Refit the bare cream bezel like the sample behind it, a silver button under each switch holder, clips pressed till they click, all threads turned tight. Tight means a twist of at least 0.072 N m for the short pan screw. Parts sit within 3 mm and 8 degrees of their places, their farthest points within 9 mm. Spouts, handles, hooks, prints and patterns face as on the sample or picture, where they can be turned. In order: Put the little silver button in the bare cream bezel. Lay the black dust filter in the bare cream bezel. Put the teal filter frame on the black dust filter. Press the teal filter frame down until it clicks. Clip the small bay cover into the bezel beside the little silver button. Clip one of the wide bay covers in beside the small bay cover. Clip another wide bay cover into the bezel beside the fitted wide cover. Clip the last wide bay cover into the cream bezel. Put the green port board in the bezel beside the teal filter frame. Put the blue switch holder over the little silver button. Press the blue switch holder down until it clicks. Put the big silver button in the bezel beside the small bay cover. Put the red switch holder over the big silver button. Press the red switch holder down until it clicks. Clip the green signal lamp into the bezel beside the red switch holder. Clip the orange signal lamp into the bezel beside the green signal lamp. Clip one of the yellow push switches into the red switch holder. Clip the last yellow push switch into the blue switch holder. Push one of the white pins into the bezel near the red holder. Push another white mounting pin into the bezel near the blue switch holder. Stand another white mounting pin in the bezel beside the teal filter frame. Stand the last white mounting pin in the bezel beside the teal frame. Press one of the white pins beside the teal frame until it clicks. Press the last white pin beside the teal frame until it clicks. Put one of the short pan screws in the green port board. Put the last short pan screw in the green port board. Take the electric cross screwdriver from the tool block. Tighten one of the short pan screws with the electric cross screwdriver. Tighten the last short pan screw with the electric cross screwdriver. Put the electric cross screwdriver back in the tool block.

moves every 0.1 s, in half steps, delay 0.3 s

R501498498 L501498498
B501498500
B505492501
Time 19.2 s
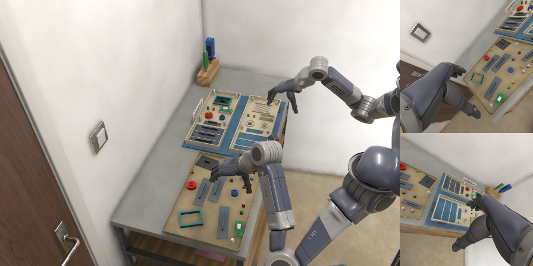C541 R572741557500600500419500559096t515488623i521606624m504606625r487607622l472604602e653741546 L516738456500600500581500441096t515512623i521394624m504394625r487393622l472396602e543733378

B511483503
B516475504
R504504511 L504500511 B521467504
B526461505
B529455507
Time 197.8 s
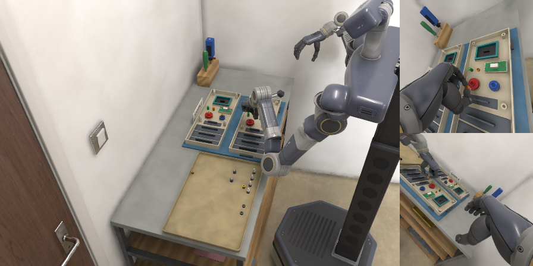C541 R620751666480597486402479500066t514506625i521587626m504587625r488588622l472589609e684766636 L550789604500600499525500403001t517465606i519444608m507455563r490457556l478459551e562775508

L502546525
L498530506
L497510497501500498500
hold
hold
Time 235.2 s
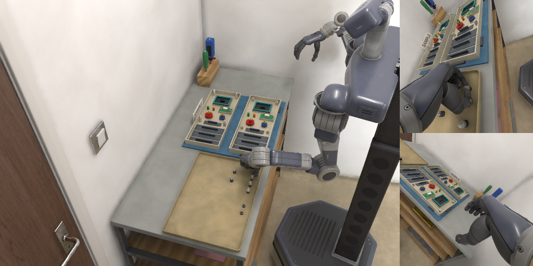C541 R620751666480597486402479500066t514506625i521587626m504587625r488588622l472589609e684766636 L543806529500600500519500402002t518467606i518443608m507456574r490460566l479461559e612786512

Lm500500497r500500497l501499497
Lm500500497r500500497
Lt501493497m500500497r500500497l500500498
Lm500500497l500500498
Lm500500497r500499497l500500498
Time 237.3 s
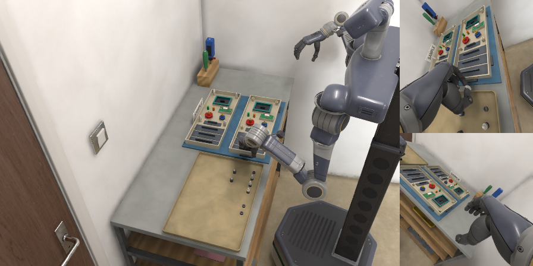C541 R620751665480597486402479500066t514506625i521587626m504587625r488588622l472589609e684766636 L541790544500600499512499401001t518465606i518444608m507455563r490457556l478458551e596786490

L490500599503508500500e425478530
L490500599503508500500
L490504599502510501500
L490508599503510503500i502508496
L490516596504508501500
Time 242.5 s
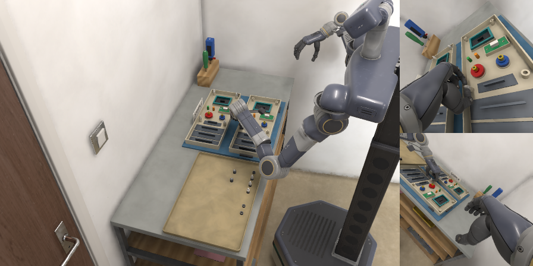C541 R620751666480597486402479500066t514506625i521587626m504587625r488588622l472589609e684766636 L536801600501600505492505400005t518467606i518439608m507455563r490457556l478458551e559774503

Lm500501507r500502506l501502506
Lm499500506
Lr500500502l500501502
Lr500500502l500500502
L500494497t500503500i500497500m500500501
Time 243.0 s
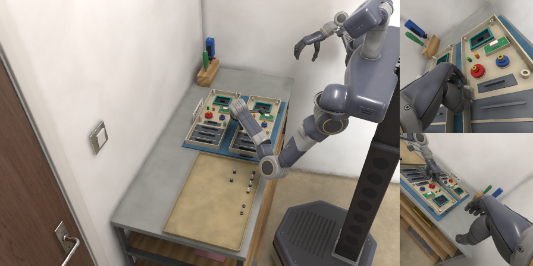C541 R620751666480597486402479500066t514506625i521587626m504587625r488588622l472589609e684766636 L536801600501600505492505400007t518469606i518437608m507457570r490459561l479460556e559774503

L500476494500498500500m500500501r500500502
L500458484500494500500r500500502l500500501e488492492
L502452454500490500500e501500474
L505456423498488499500r500501501
L508470404497486500500
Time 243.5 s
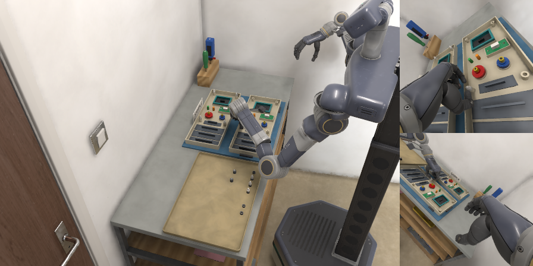C541 R620751666480597486402479500066t514506625i521587626m504587625r488588622l472589609e684766636 L536798600501600505494505400011t518471606i518434608m506457574r490459564l479461559e559773503

L507484396497484500500
L508494391497484500500
L508500391497486500500
L507502393496486499500
L507500393497486497500
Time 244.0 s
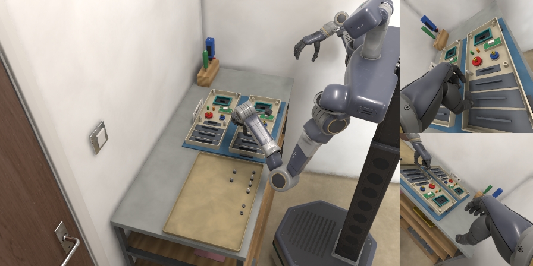C541 R620751665479597486402479500066t514506625i521587626m504587625r488588622l472589609e684766636 L537789577500600504507504400011t518472606i518434608m506457574r490460566l478461559e567778493

L507500393496486499500
L508502391496484499500
L508506391497484500500
L507512393497486500500
L507524399497486497500
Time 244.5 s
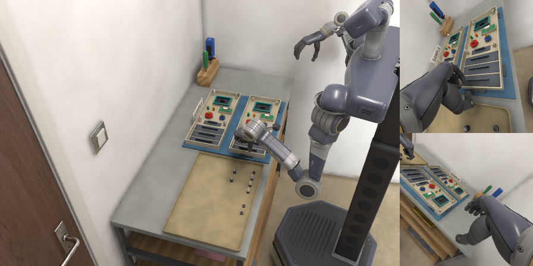C541 R620751665480597486402479500066t514506625i521587626m504587625r488588622l472589609e684766636 L538789549500600502521502402011t518472606i518434608m506457574r490460566l478461559e591785490

L505536410497486497500
L503546437
L503548466497496500500
L501530483
L502510494
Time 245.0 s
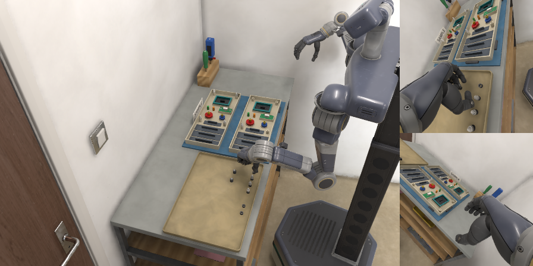C541 R620751665480597486402479500066t514506625i521587626m504587625r488588622l472589609e684766636 L539795523500600501534501406011t518472606i518434608m506457574r490460566l478461559e606787502

hold
hold
L500510497
L501522498
L501526498
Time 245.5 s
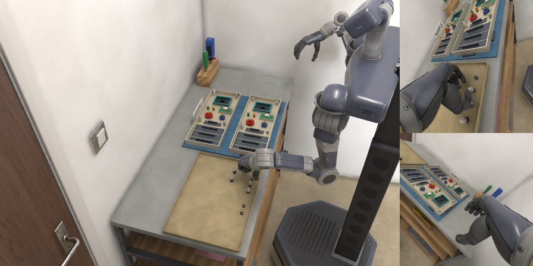C541 R620751666480597486402479500066t514506625i521587626m504587625r488588622l472589609e684766636 L540801520500600500535500406011t518472606i518434608m506457574r490460566l478461559e610786508

L501524498
L501514498
hold
hold
Lt500496500i500504500
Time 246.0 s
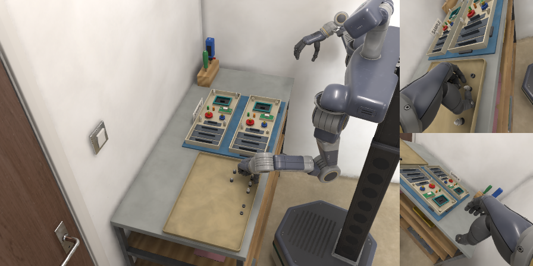C541 R620751666480597486402479500066t514506625i521587626m504587625r488588622l472589609e684766636 L540806520500600500535500406011t518472606i518434608m506457574r490460566l478461559e612786511

Lt500495500i500505500
Li500505500
Li500505500
Li501505500
Lt500499500i501505500
Lt500498500i501505500
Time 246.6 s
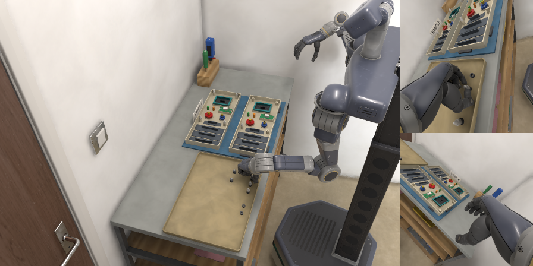C541 R620751665480597486402479500066t514506625i521587626m504587625r488588622l472589609e684766636 L540806520500600500535500406004t518467606i518439608m506457574r490460566l478461559e612786511

Lt500501500i500501499
Lt500498498i500503498m500500499r500500499
Lt501494497i501505497m500500497r500500497l501500497
Lt501493497i501505497
Lt501493497i501507496m500500497r500500497
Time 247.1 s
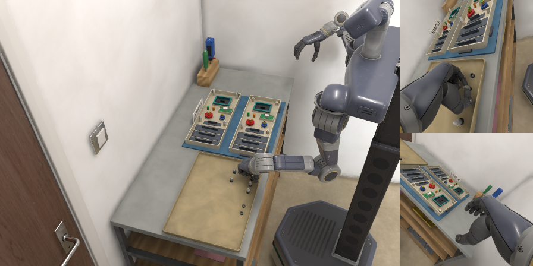C541 R620751666480597486402479500066t514506625i521587626m504587625r488588622l472589609e684766636 L540806520500600500535500406002t517467606i519443608m506457574r490460566l478461559e612786511

Lm500500497r500500497l501500498
Lm500500497l500500498
Lt500494498i501506497m500500497r500500497l500500498
L501498498t500497499i501504499m500500497r500500497l500500498
L500482497m500500497r499499498l500499498
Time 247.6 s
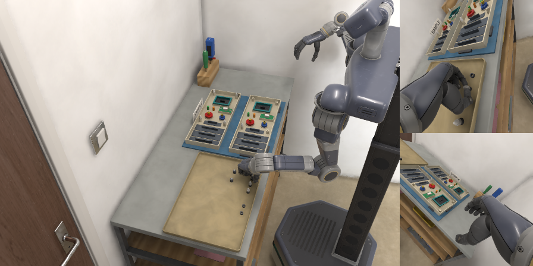C541 R620751665480597486402479500066t514506625i521587626m504587625r488588622l472589609e684766636 L540806520500600500535500406001t518466606i518443608m506457569r491460561l479461555e612786511

L502462501m500499498l500499499
L507444516500502500500r499498500l500499500
L514434536501506498500
L525444560501508498500i500504497
L531462581500510500500t500496498
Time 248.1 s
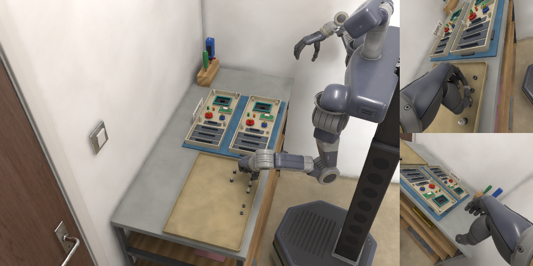C541 R620751665480597486402479500066t514506625i521587626m504587625r488588622l472589609e684766636 L540801521500600500535500406001t518466606i519444609m506456565r490459558l479460553e611786509

L535478592500510500500i501505497r500499499l500500499
L536490593500510500500m500499499r500499498l500499499
L538498595502510501500t500495498
L535500595503510500500i501506497m500500499l500499499
L535498595503510500500t501494497m500500499
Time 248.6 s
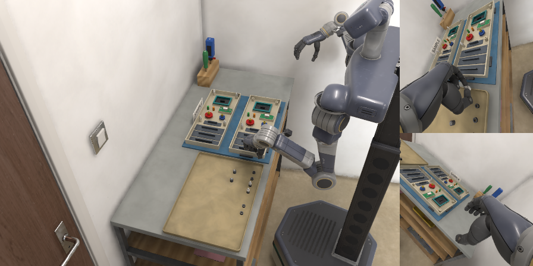C541 R620751666480597486402479500066t514506625i521587626m504587625r488588622l472589609e684766636 L547789541500600499527499404001t518466606i519444608m506456565r490458558l478459553e608787503

L535500595502510501500t501493496i501507496r500499499e428498458
L535502595500510500500e404492461
L535506592501508498500e396484480
L533514591503510500500
L531524584503510500500
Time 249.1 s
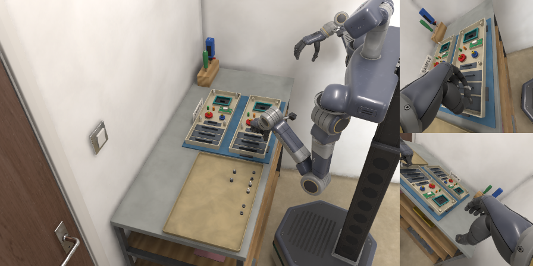C541 R620751666480597486402479500066t514506625i521587626m504587625r488588622l472589609e684766636 L558790567500600499518499402001t518466606i519444608m506455563r490457556l478458551e599787496

L522532561
L511536533502502501500
L504524511
L500508500t500494497i501506497
Lt500496498i501504498
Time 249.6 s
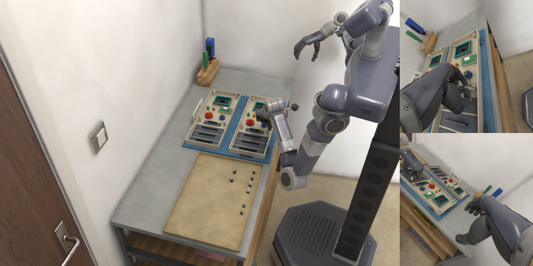C541 R620751666480597486402479500066t514506625i521587626m504587625r488588622l472589609e684766636 L566796589500600499510499401001t518466606i519444608m506455563r490457556l478458551e578783497

L500500497t500497498i501503498m500500501r500501501
Ll501501501
L500500497503500503500m500501502r500501502
L498500499505500507500l501501501
L500502497505500507500
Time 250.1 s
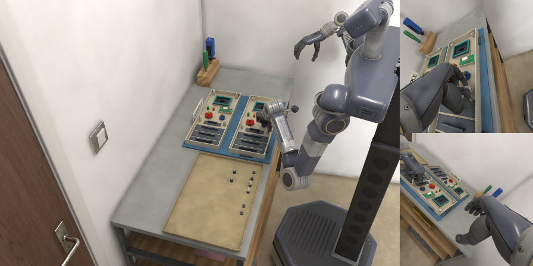C541 R620751666480597486402479500066t514506625i521587626m504587625r488588622l472589609e684766636 L566798589500600500510500401001t518466606i519444608m506455564r490457557l478458551e580783497

L500506497
L501508498
L501506498
hold
Li500504498
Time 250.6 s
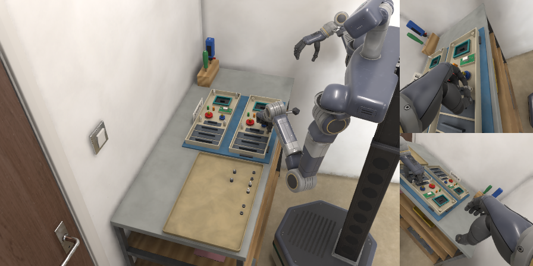C541 R620751665479597486402479500066t514506625i521587626m504587625r488588622l472589609e684766636 L565799590496600502510503401001t518466606i519444608m506456565r490458558l479459553e584785496

Lt501496499i501505498r500500499
Lt501495498i501506497m500499499l500499499
Lt501492496i502509495
Lt502483490i503517489m500500501l500500501
Lt503474482i505524481m500500501l500500501
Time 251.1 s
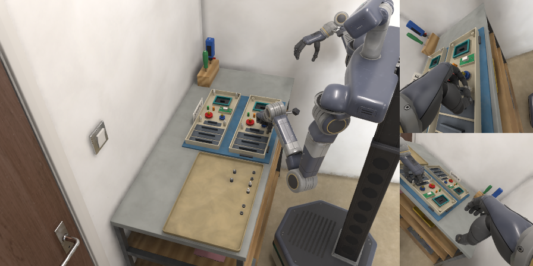C541 R620751666480597486402479500066t514506625i521587626m504587625r488588622l472589609e684766636 L565799590496600503510503401001t518466606i519443608m506456565r490458558l479459553e585785496

Lt504471479i506526478m500500499l501500500
Lt505471478i507527477r500499499l500500499
Lt505471478m500500498
Li507528476l500500499
L500504497
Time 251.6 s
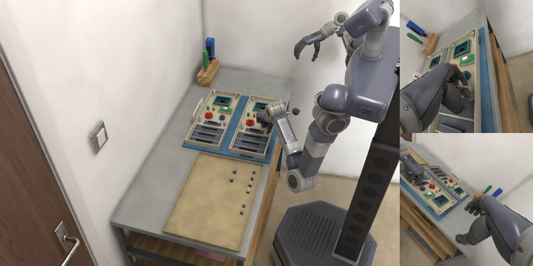C541 R620751665479597486402479500066t514506625i521587626m504587625r488588622l472589609e684766636 L566799590496600503510503401001t517465606i519443608m506455564r490458557l478459552e585785496

hold
hold
L500510497
L500516497
L501520496
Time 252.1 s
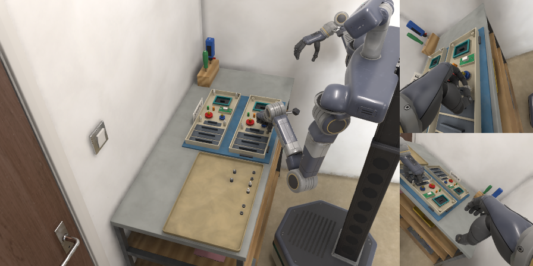C541 R620751665479597486402479500066t514506625i521587626m504587625r488588622l472589609e684766636 L565799590496600503510503401000t518464606i518443609m506455563r490457557l478459551e585785496

L501524496
L500526494
L500528494
Lt504474481r500500499
L500526497
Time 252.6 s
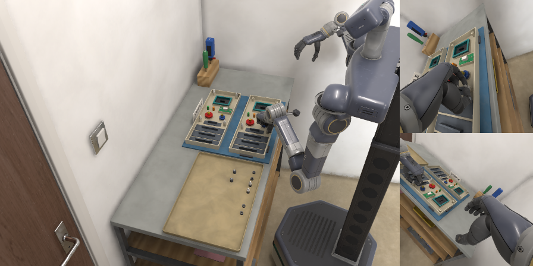C541 R620751665479597486402479500066t514506625i521587626m504587625r488588622l472589609e684766636 L566800589496600504510504401000t518463605i518441608m506455563r490457557l478459551e588785496

hold
hold
L500528494
L500532494
hold
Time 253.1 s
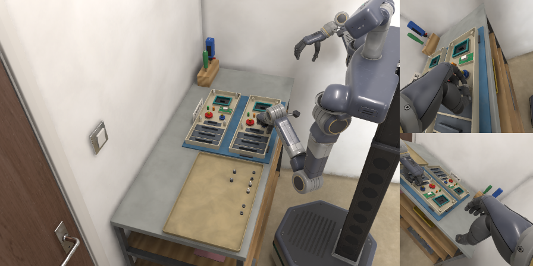C541 R620751665479597486402479500066t514506625i521587626m504587625r488588622l472589609e684766636 L566801589495600504510505401000t518462603i518440607m506455563r490457556l478459551e590786496

L500530497
L500528497t504475484i507531479
hold
L500526497
L498514499
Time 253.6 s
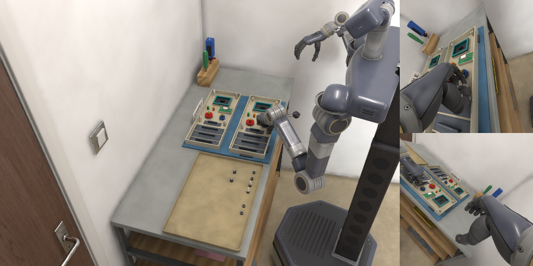C541 R620751665479597486402479500066t514506625i521587626m504587625r488588622l472589609e684766636 L566802589495600505510505401000t517462602i518439606m506455563r490457556l478459551e592786496

L497502503t503480488i505525486
L497502503t501493496i502509496
L499504502t500500498i500499499
Lt500501499i500496499
Lt499501499
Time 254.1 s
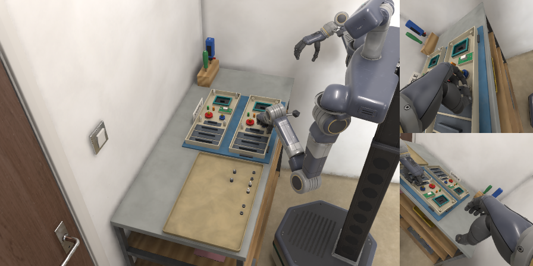C541 R620751665479597486402479500066t514506625i521587626m504587625r488588622l472589609e684766636 L566801589496600503510503401000t518463605i518441608m506455563r490457556l478459551e589786496

Li499498500
Li500501500
hold
Li500501500
hold
hold
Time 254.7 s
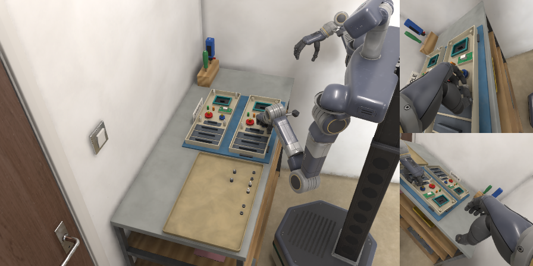C541 R620751666480597486402479500066t514506625i521587626m504587625r488588622l472589609e684766636 L565802590496600502510503401003t517465603i518439607m506455563r490457556l478459551e588785496

L500474494500498500500t500502500i499497500
L496452486500496500500e456490499
L486448457498492499500t500505501m500501504r500502503l501502502
L475454424498486499500t501504503i500498501m500500506r500502506l501502505
L468468405500484497500t501504503m500500506r500502506l501502505
L466484395500484497500t500502502m500500506r500500502
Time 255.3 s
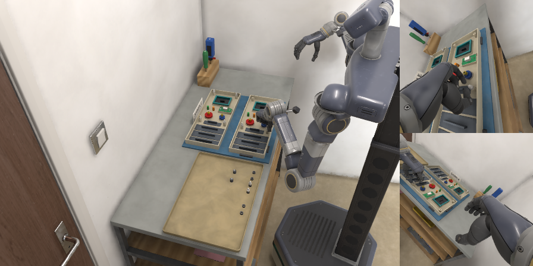C541 R620751666480597486402479500066t514506625i521587626m504587625r488588622l472589609e684766636 L565795588496600502512503401006t517467603i518436607m506455563r490457556l478459551e583784496

L464494394498486499500m500501505r500500502l500500502
L464500394498486499500r500500502l500500502
L464502394498486499500m500500502
L463502392497484497500r500500502l500500502
L461502391497484497500r500500502
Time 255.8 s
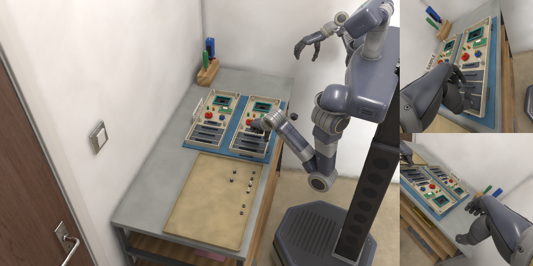C541 R620751665479597486402479500066t514506625i521587626m504587625r488588622l472589609e684766636 L555789562497600502526503404011t517471606i518435608m506457573r490459562l479461557e607787500

L464502391498486499500
L464504394498486499500r500500501
L463510395498484499500
L465522399498484499500
L470536409498486499500
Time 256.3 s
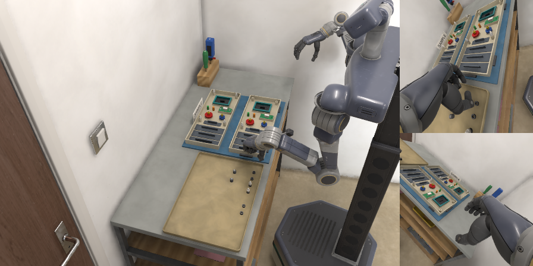C541 R620751665480597486402479500066t514506625i521587626m504587625r488588622l472589609e684766636 L545789534499600501540501408011t517471606i518435608m506456574r490460565l478461559e612786507

L479546438498490499500
L489546467500494500500
L496530486
hold
hold
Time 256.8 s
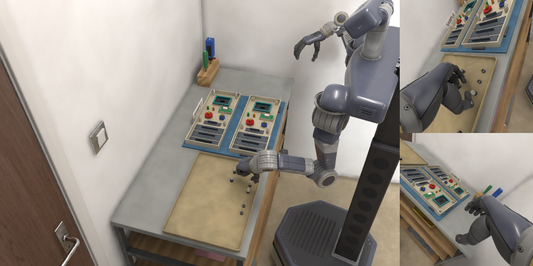C541 R620751665480597486402479500066t514506625i521587626m504587625r488588622l472589609e684766636 L537798512500600501550500414011t517471606i518435608m506456574r490460566l478461559e608787506

hold
hold
hold
L503498500
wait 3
L501512498
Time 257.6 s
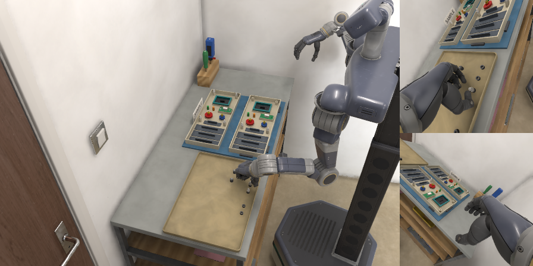C541 R620751665480597486402479500066t514506625i521587626m504587625r488588622l472589609e684766636 L536800511500600500551500414011t517471606i518435608m506456574r490460566l478461559e609786508

L501524498
L501526498
L500522497
L501514498
hold
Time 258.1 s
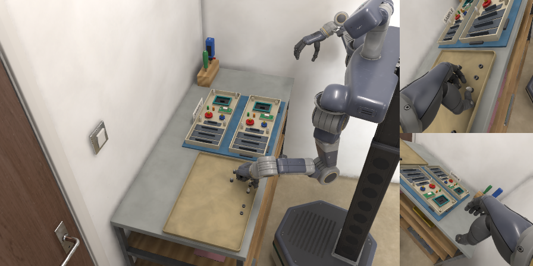C541 R620751665480597486402479500066t514506625i521587626m504587625r488588622l472589609e684766636 L537804511500600501551501414011t517471606i518435608m506456574r490460566l478461559e610786509

hold
Lt500496500i500504500
Lt500495500i500505500
Li500505500
Li500505500
Li501505500
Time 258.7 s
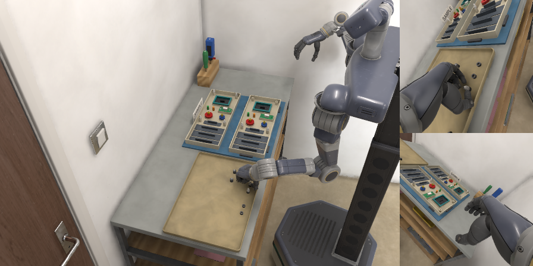C541 R620751665480597486402479500066t514506625i521587626m504587625r488588622l472589609e684766636 L537806511500600500551500414008t517470606i518437608m506456574r490460566l478461559e611786511

Lt501498500i501505500
Lt501500500i500501500
Lt500499499i500502499
Lt500496497i500504497m500500497r500500497l501499498
Lt500494496i501506496
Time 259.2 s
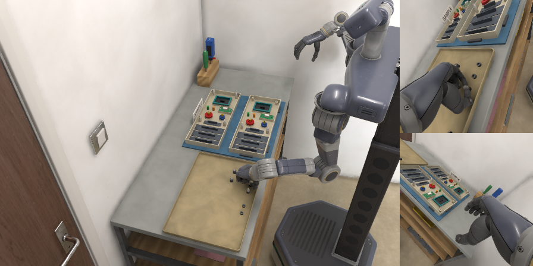C541 R620751665480597486402479500066t514506625i521587626m504587625r488588622l472589609e684766636 L537806511500600500551500414002t517466607i519443608m506456574r490460566l478461559e611786511

Lm500500497r500500497l501499497
Lt501493498i502507497m500500497r500500497
Lt500496499i501505498m500500497l500500498
Lt500498499i500504499m500500497r500500497l500500498
Lm500500497l500500498
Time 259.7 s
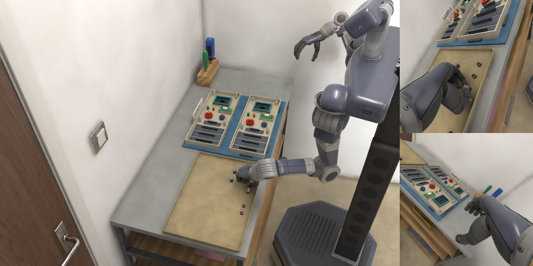C541 R620751665480597486402479500066t514506625i521587626m504587625r488588622l472589609e684766636 L537806511500600500551500414001t518466606i518443608m506456571r490459562l479460556e611786511

L500498497r499499498l500499498
L500482497
L500462500
L499444517
L498434540
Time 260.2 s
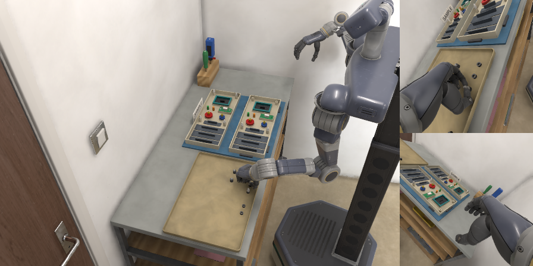C541 R620751666480597486402479500066t514506625i521587626m504587625r488588622l472589609e684766636 L537805511500600500551500414001t517466606i518444608m506456566r490459559l479459553e611786511

L497444568500502500500
L498462590
L503478599500502500500
L509488601i501504498r500499500
L514494601t501496498i501504497m500499499e486500480
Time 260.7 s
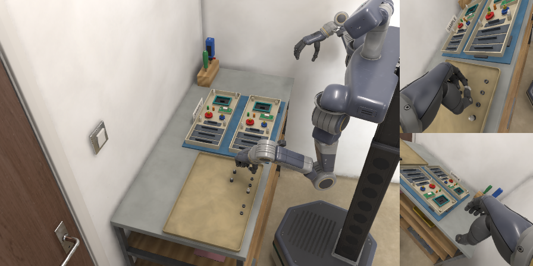C541 R620751665480597486402479500066t514506625i521587626m504587625r488588622l472589609e684766636 L536791523500600500550500414001t517466606i518444608m506456566r490459558l478459553e606787503

L520498601502502501500t501497499
L525500597r500499499l500500499
L532500598t500496498i501505497m500500499r500499498
L535500595503502500500t500495498m500500498l500499499
L538500595t500494497i501506496l500499499
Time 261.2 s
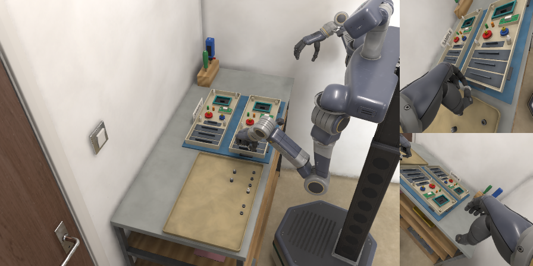C541 R620751665480597486402479500066t514506625i521587626m504587625r488588622l472589609e684766636 L540789551500600499549499413001t518466606i519444608m506455565r490458558l478459553e600787497

L538498595t500493497i501507496r500500499
L541498595500502500500
L541500595
L543500594
L545498593503502500500e437470562
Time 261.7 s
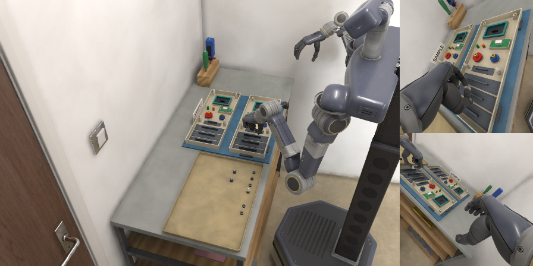C541 R620751665480597486402479500066t514506625i521587626m504587625r488588622l472589609e684766636 L550789577500600500547500412001t517466606i519444608m506455563r490457556l478458551e583784495

L546498591e446468570
L549498591e461468577
L549498591
L549500591502502501500
L550500589
